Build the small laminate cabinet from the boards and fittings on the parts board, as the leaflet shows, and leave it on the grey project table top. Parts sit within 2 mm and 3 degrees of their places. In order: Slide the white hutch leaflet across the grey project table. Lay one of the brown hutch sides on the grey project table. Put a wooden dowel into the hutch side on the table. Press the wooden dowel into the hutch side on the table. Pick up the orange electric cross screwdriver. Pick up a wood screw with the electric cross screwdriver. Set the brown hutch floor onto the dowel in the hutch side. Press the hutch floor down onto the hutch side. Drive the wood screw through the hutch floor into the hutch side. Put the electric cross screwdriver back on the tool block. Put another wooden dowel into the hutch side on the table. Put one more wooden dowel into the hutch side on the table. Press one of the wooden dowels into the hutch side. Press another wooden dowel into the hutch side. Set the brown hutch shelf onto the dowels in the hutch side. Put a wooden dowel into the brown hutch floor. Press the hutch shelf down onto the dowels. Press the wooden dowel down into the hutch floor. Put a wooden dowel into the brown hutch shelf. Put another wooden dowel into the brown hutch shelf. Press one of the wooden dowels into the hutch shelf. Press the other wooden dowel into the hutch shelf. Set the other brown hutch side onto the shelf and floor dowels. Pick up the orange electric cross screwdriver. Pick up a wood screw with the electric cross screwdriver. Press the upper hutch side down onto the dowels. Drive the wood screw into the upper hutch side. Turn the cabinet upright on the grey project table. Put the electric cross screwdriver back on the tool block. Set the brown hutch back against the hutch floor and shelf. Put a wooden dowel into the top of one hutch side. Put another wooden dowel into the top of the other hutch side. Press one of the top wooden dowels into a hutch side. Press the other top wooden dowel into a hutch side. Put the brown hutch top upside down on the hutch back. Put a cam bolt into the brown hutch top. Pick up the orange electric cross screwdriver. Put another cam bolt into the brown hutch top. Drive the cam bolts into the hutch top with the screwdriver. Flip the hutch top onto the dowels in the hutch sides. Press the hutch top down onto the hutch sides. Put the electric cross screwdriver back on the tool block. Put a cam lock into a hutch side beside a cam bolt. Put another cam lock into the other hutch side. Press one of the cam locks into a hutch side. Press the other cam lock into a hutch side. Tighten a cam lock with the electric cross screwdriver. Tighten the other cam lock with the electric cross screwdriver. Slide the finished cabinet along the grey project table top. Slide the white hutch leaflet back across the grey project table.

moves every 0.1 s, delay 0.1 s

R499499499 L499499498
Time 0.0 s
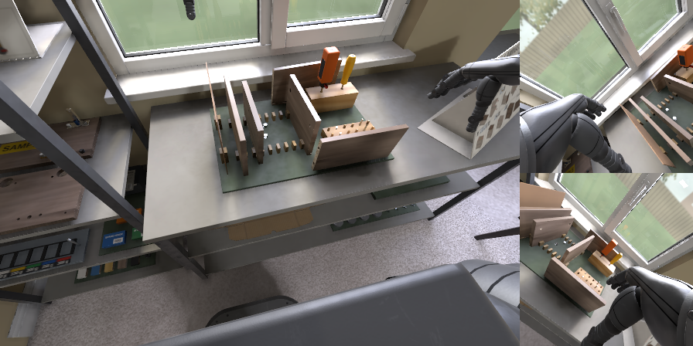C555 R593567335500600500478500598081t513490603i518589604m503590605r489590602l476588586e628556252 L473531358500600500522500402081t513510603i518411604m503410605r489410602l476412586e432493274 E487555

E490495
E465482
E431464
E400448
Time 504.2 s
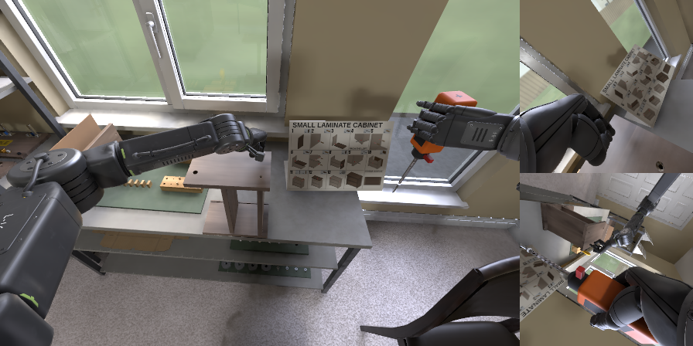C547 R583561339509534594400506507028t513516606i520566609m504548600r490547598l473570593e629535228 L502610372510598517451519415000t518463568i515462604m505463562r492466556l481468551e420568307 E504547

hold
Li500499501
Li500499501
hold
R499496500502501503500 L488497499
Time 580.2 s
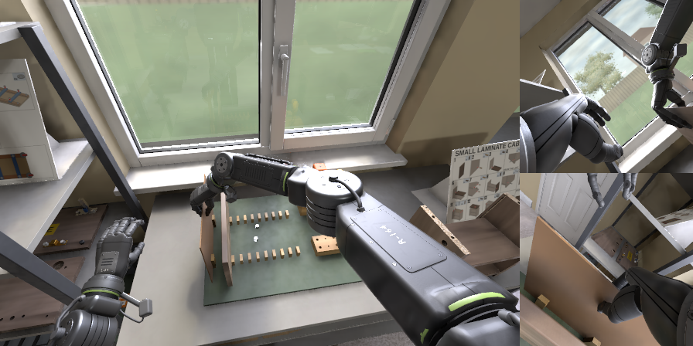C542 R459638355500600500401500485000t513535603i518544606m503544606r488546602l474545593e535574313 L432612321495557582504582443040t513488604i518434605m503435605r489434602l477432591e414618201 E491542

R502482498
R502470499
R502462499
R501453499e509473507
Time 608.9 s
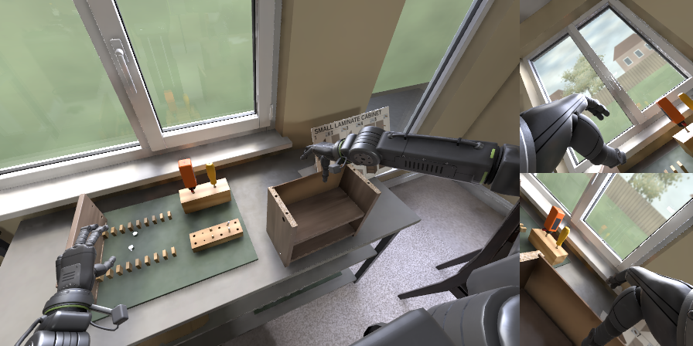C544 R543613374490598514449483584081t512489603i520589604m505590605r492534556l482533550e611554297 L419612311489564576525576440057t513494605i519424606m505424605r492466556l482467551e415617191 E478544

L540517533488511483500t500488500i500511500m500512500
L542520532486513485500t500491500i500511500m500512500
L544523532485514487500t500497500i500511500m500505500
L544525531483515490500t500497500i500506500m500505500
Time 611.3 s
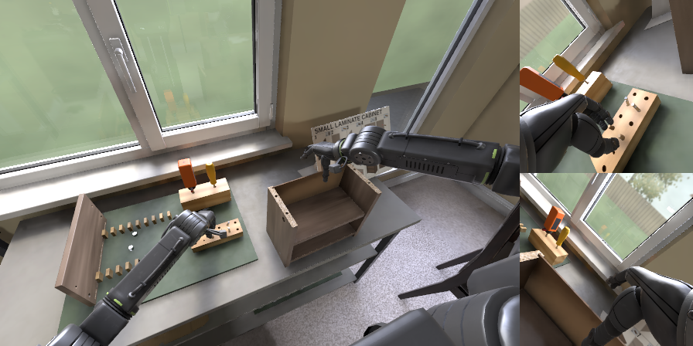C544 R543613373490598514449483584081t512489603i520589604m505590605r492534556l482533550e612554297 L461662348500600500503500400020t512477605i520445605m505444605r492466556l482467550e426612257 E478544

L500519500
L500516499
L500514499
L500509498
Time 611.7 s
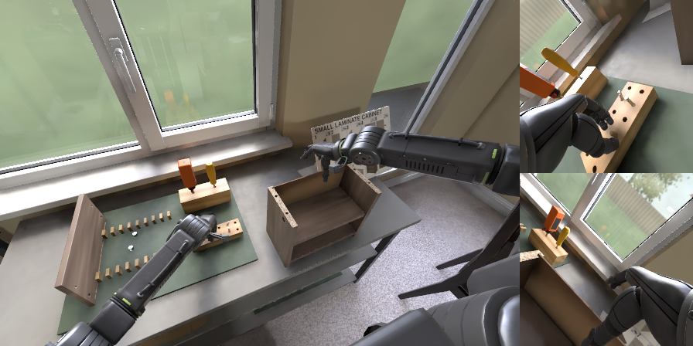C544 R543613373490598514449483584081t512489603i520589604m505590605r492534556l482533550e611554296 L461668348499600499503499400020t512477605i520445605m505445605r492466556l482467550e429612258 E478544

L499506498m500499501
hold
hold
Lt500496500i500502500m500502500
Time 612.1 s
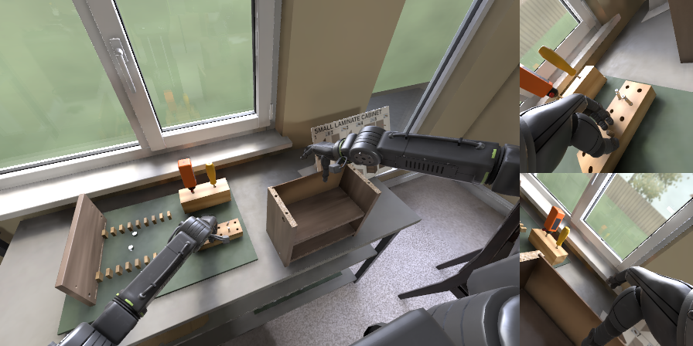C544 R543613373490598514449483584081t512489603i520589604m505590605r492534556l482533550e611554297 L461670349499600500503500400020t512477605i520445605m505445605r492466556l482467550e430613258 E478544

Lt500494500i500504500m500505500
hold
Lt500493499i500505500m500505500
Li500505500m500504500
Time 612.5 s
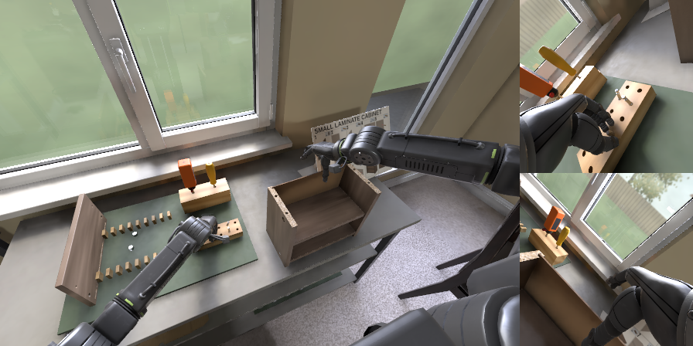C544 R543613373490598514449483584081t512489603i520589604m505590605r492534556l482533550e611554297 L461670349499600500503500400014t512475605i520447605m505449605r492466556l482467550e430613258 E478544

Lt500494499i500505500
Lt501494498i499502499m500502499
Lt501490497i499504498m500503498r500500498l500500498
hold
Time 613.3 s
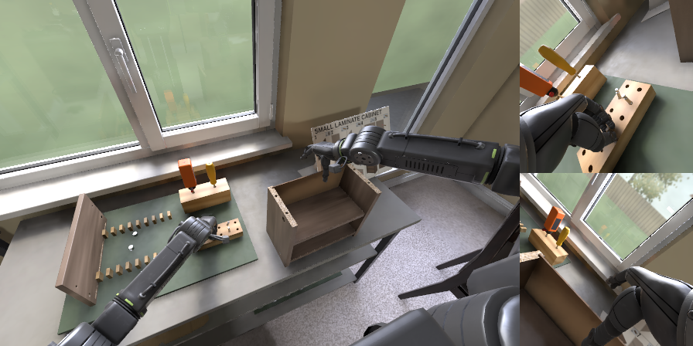C544 R543613373490598514449483584081t512489603i520589604m505590605r492534556l482533550e611554297 L461670349499600499503499400001t513467603i519453604m505453604r492466552l483467547e430613258 E478544

Lr500500498l500500498
Lr500500498
L499500499t499496499l500499499
L499496499i500501500r500499499l500499499
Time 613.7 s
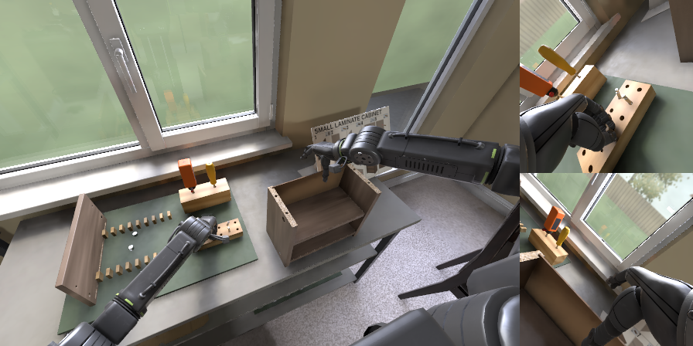C544 R543613373490598514449483584081t512489603i520589604m505590605r492534556l482533550e611554297 L461670349499600499503499400001t513467604i520453604m505454604r492467550l482467545e430613258 E478544

L499492499
L499489499i499502499r499499499l500499499e495496502
L500485499t499498499m501501500r499499499
L500482499i500501500r500499500l500500501
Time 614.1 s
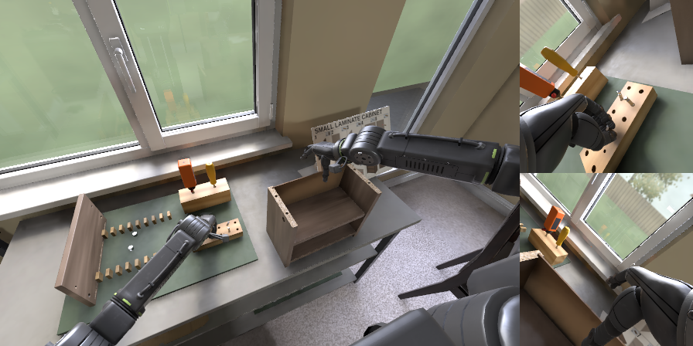C544 R543613373490598514449483584081t512489603i520589604m505590605r492534556l482533550e611554296 L461668348499600499503499400000t513466604i519453604m505454604r492465549l482466544e429612258 E478544

L500478499
L499476499r500500501
L499477499
L499482499
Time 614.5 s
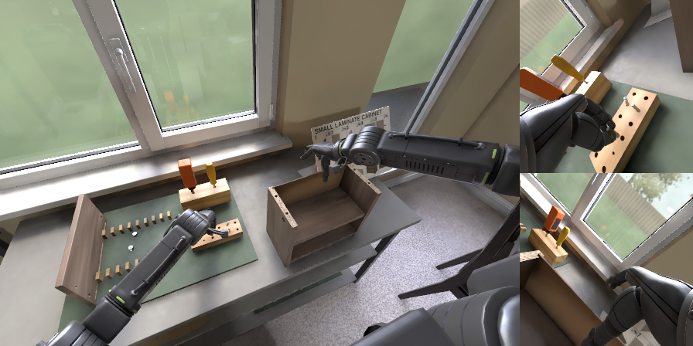C544 R543613373490598514449483584081t512489603i520589604m505590605r492534556l482533550e611554296 L461661348498600499503499400001t512467604i520453605m506454605r492465550l482466545e427611258 E478544

L500488498i499502499
L500493499
L500496499
hold
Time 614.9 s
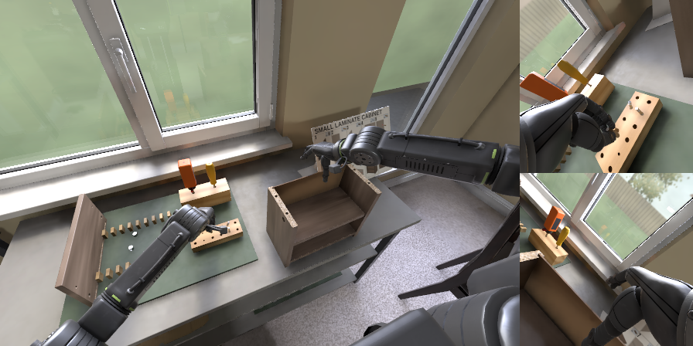C544 R543613373490598514449483584081t512489603i520589604m505590605r492534556l482533550e611554297 L461657348499600499503499400001t512467604i519453604m506454605r492465550l482466545e426610259 E478544

hold
hold
R480494494500499499500t500510501i500495501m500495500 L481499491
R460488490499498498500t500516501i500489501m500489500 L463499484
R443484487498497498500t500515501i500488501m500489500e476489530 L448500478e477502484
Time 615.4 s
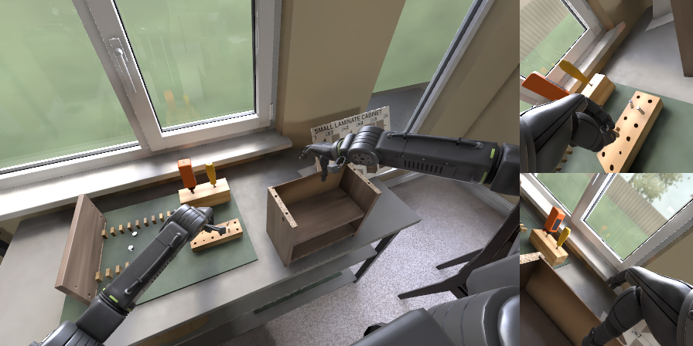C544 R541613373490599514448483584078t512495604i520585605m505586605r492534556l482533550e611554297 L458657347498600499503499400001t512467604i519453604m506454605r492465550l482466545e425610258 E478544

R437483486497496498500t500512500i500489500m500489500e470486534 L444500476e461496473
R437483485497496498500t500513500i500489500m500488500 L443500476t501496499e460493473
R439486485497496498500t500513500i500490500m500488500 L444500476i500502499m499502499e459490472
R441490485498496498500t500512500i500489500m500488500 L444499476t501495499i500503499r500500499l500500499e464490472
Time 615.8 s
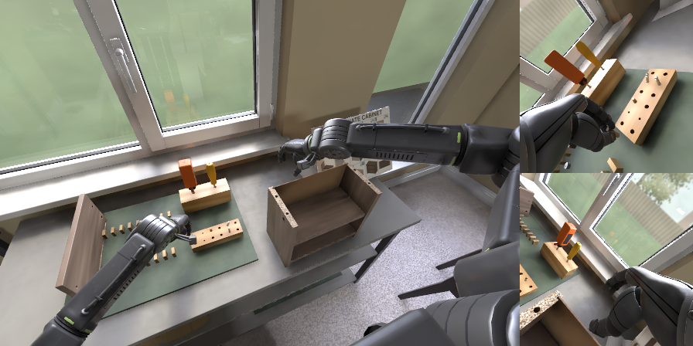C544 R521607369492599510445487582045t512512605i520570606m505571606r492534556l482533550e603550307 L441657340498600500503500400001t512467604i519453604m506454605r492465550l482466545e413610249 E478544

R443497486498496498500t500508500i500488500m500488500 L447499477e469489473
R447507487498497498500t500503500i500494500m500494500 L461499483i499503499r500499499e479491481
R450517488498497498500t500502500i500494500m500494500 Lt501495498i499501500m500502499e489495491
R454528489498497498500t501512497i499493498m500494498r500500499
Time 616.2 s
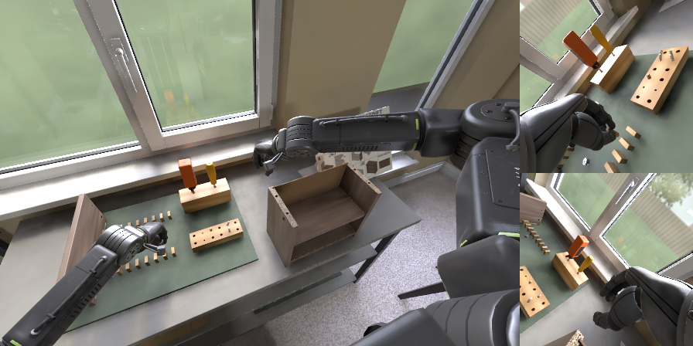C544 R503607365495600507441491580025t512522605i520559606m505559606r492534556l482533550e590547317 L425657334499600500503500400000t513466604i520453604m505454604r492465549l482466544e402607240 E478544

R458537490498497499500t500501500i500497500m500497500 Li500502499
R460544490498498499500
R462548490499498499500t500495501
R462550490499498499500i500501500
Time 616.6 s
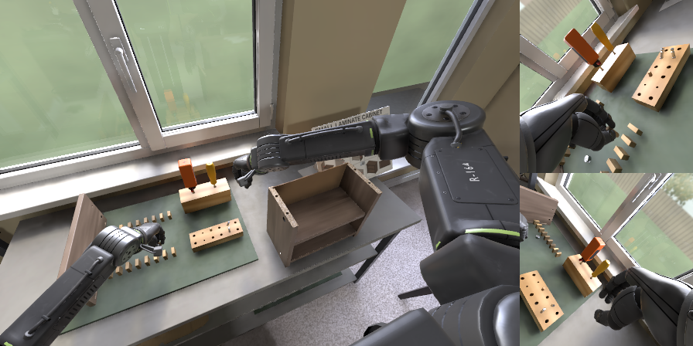C544 R488619361497600504439494579018t512524604i520555606m505555605r492534555l482533550e576551324 L424657333499600499503499400000t513465603i520452605m505455604r492464549l482466544e401606239 E478544

R462551490499497499500r500500501e456530509
R463552491499497499500e454530506
R463552491499498499500e452530503
R463552491499498499500
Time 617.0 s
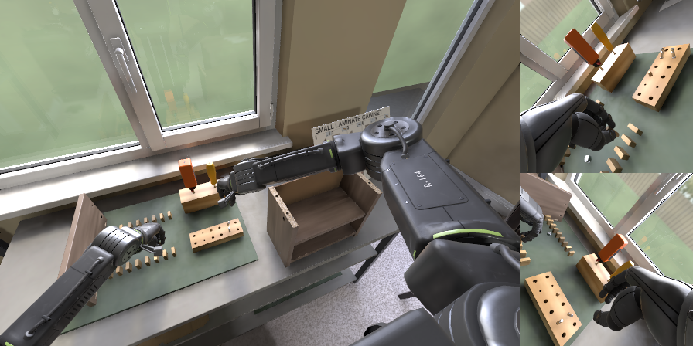C544 R476637359498600503436497577020t513523604i520556606m505555606r492534556l482533550e562561328 L424657333499600499503499400000t513465603i520452605m505455604r492464549l482466544e401606239 E478544

R464551491499498499500
R467546492499498499500
R472539492499498500500
R479530494
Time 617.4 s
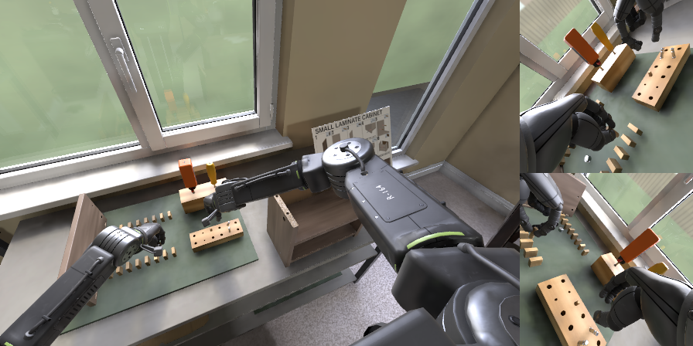C544 R464653356500600500434500575020t513523604i520556606m505555606r492534556l482533550e547572327 L424657333499600499503499400000t513465603i520452605m505455604r492464549l482466544e402606239 E478544

R486521496500499500500
R492513498
hold
hold
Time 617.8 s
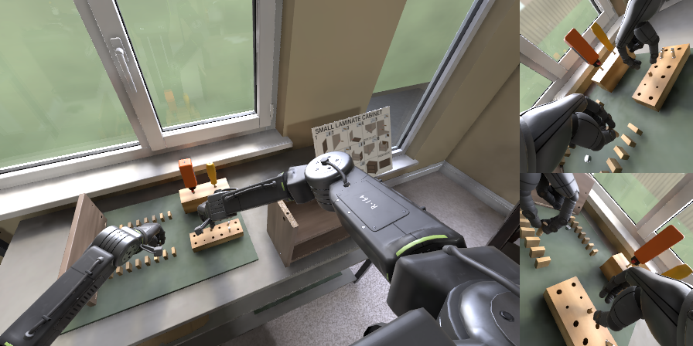C544 R459660355500600500434500575020t513523604i520556606m505555606r492534556l482533550e539578325 L424657333499600499503499400000t513465603i520452605m505455604r492464549l482466544e402606239 E478544

hold
R501500499
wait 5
R502499499 L501499500
hold
hold
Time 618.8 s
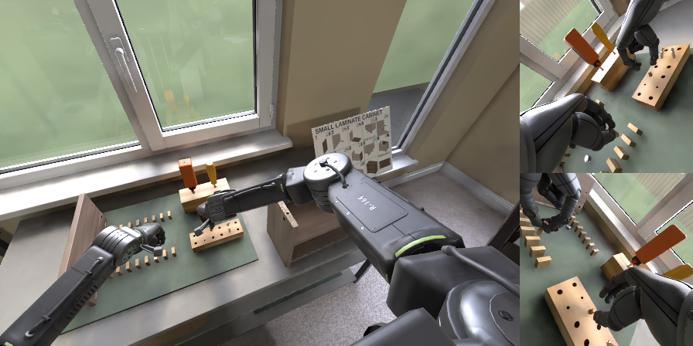C544 R458661355500600500434500575020t513523604i520556606m505555606r492534556l482533550e538579324 L424657333499600499503499400000t513465603i520452605m505455604r492464549l482466544e402606239 E478544

hold
R501507499
R502514500
R502518499
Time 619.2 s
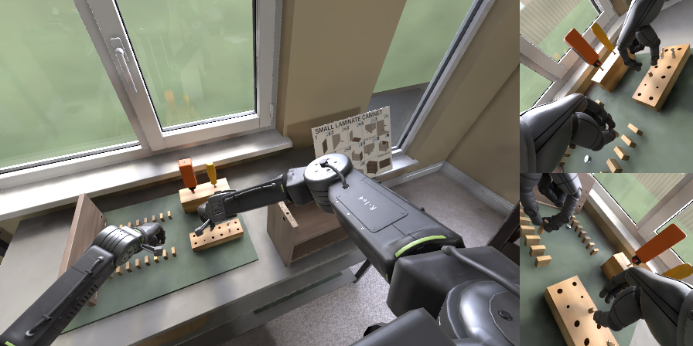C544 R459662355500600500433500575020t513523604i520556606m505555606r492534556l482533550e539579324 L424657334499600499503499400000t513465603i520452605m505455604r492464549l482466544e402606239 E478544

R502517500e493509495
R502516499e493508495
R501513499
R501509499
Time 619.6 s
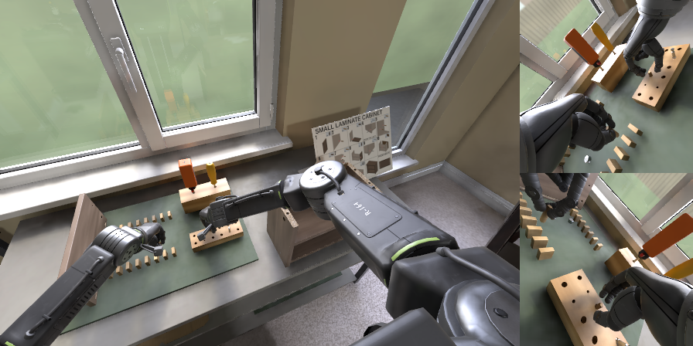C544 R459668355500600500433500575020t513523604i520556606m505555606r492534556l482533550e537582323 L424657334499600499503499400000t513465603i520452605m505455604r492464549l482466544e402606239 E478544

hold
hold
hold
Rt500503500i500497500m500497500
Rt500505500i500495500m500494500
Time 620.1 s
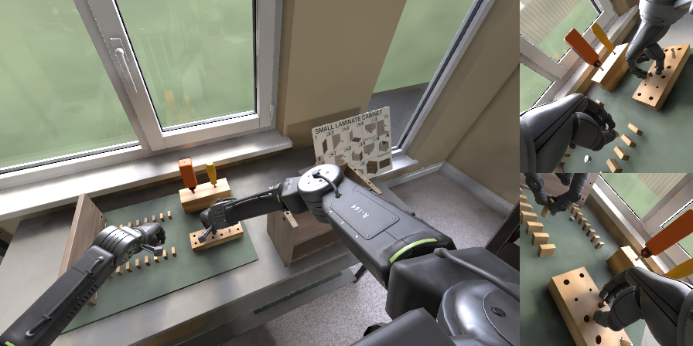C544 R459670355500600500433500575020t513523604i520556605m505555606r492534556l482533550e536584322 L424657334499600499503499400000t513465603i520452605m505455604r492464549l482466544e402606239 E478544

Ri500494500
Rt500504500i500494500m500495500
Rt500504500
Rt500501500i500498499m500499499
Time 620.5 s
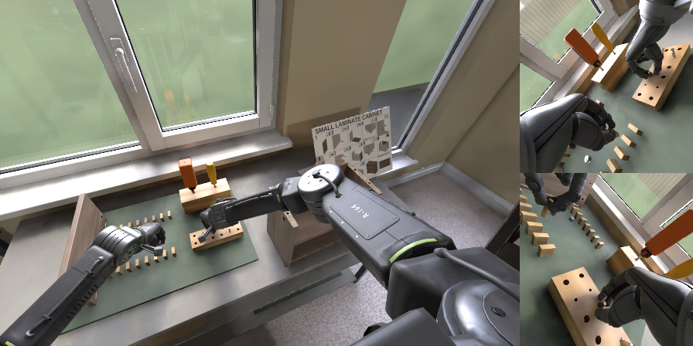C544 R459670355500600500434500575008t513528604i520550606m505549606r492534556l482533550e536584322 L424657334499600499503499400000t513465603i520452605m505455604r492464549l482466544e402606239 E478544

Rt500505498i500495498m500496498r500500498l501500499
Rt501507498i499495499l501500498
Ri499496499r500500497
Rm500497499l501500498
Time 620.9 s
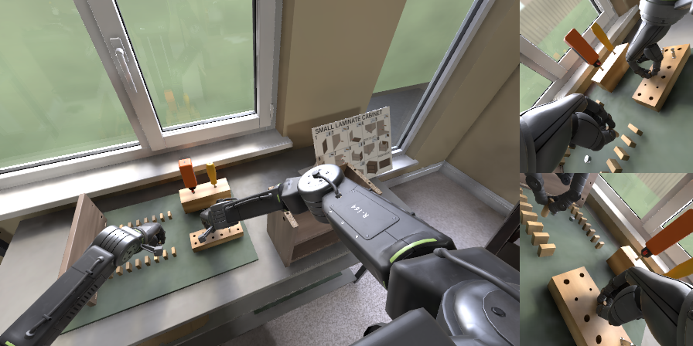C544 R459670355500600500434500575001t513532603i520546605m505546604r492534554l482533549e536584322 L424657334499600499503499400000t513465603i520452605m505455604r492464549l482466544e402606239 E478544

Rt500504499r500500498l500500498
Rr500500498l500500498
Rr500500498l500500498
Ri500497499r500500498
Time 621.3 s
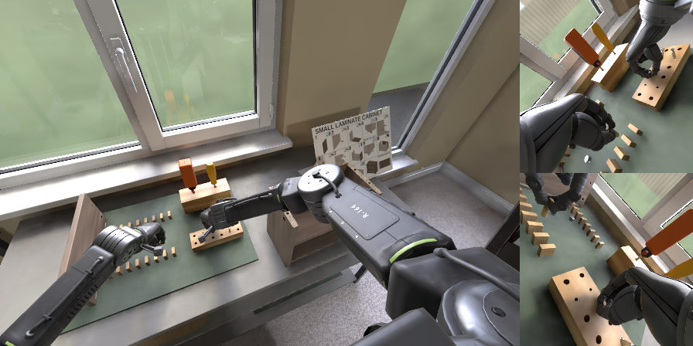C544 R459670355500600500434500575001t513532604i519546605m505545604r492533551l482533546e536584322 L425657334499600499503499400000t513465603i520452605m505455604r492464549l482466544e402606239 E478544

hold
R501497499
R501493499t500505498r500501499l500501499
R501490499
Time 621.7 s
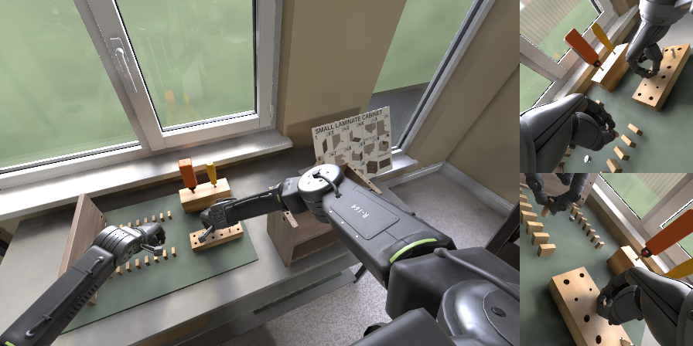C544 R459670355500600500434500575000t513532604i520545605m505545604r492533550l482533545e536584322 L424657334499600499503499400000t513465603i520452605m505455604r492464549l482466544e402606239 E478544

R501488499
R501486499
R500482499r500501499l500501499
R500478500
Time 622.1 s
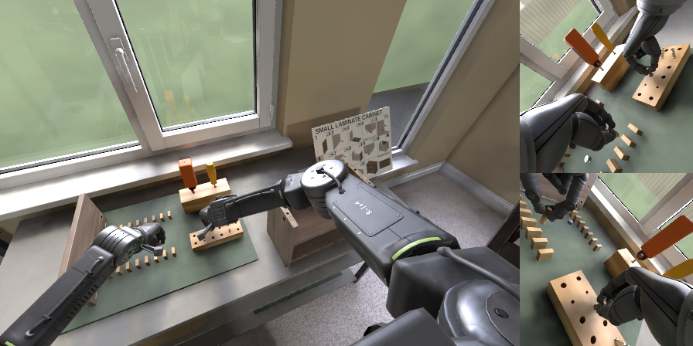C544 R459666355500600500434500575000t513533603i520545605m505545604r492534549l482534544e537582323 L424657334499600499503499400000t513465603i520452605m505455604r492464549l482466544e402606239 E478544

R501476499
R501478499
R501482499
R501488499e500490503
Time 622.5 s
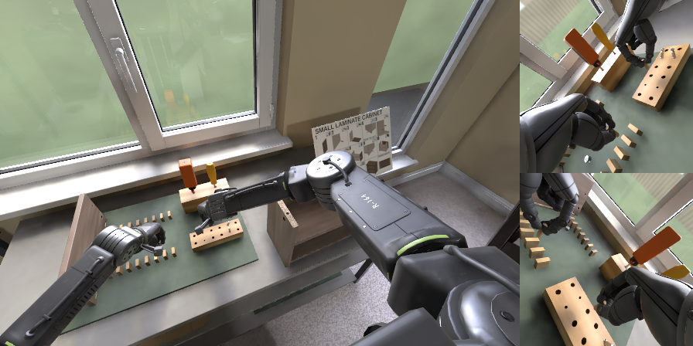C544 R459659355500600500434500575000t513533603i520545605m505545604r492535548l482535544e540578325 L424657334499600499503499400000t513465603i520452605m505455604r492464549l482466544e402606239 E478544

R501492499
hold
hold
hold
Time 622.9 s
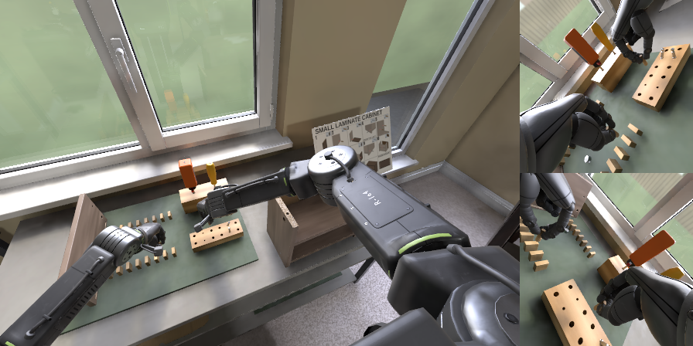C544 R459656355500600500434500575000t513533603i520545605m505545604r492535548l482535543e540575326 L424657334499600499503499400000t513465603i520452605m505455604r492464549l482466544e402606239 E478544

R511486512
R522473525
R531462536
R535459539
R535458540e525469506
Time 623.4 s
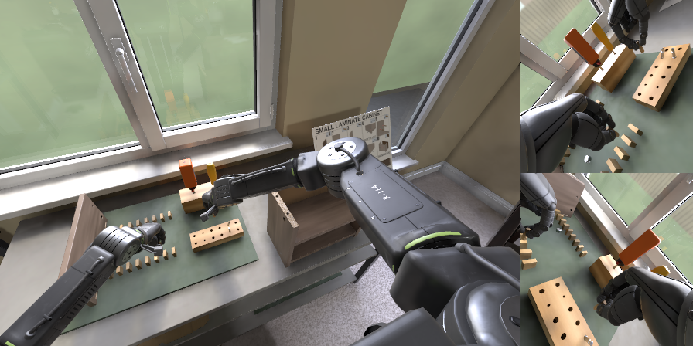C544 R465650361500600500434500575000t513533603i520545605m505545604r492535548l482535543e545570328 L425657334499600499503499400000t513465603i520452605m505455604r492464549l482466544e402606239 E478544

R535458540e523470504
R534458539e521471502
R534458539e518475501
R534458539
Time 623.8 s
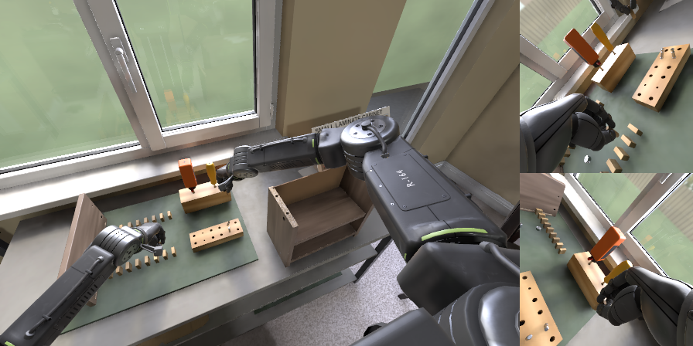C544 R476636375500600500434500575000t513533603i520545605m505545604r492535548l482535543e554560329 L424657334499600499503499400000t513465603i520452605m505455604r492464549l482466544e402606239 E478544

R534458539
R534458539
R534459538
R531462535
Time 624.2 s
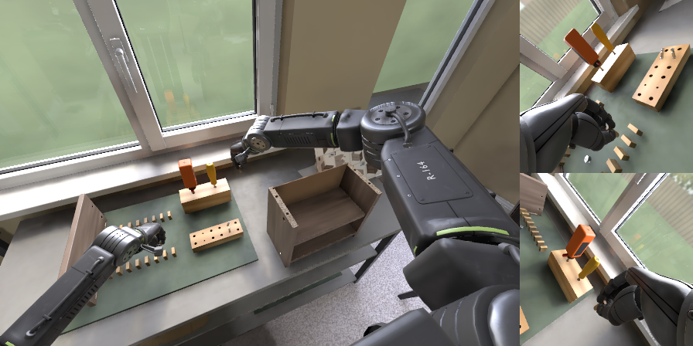C544 R487623388500600500434500575000t513533603i520545605m505545604r492535548l482535543e560554329 L424657334499600499503499400000t513465603i520452605m505455604r492464549l482466544e402606239 E478544

R527467530
R520475522
R514482515
R508489508
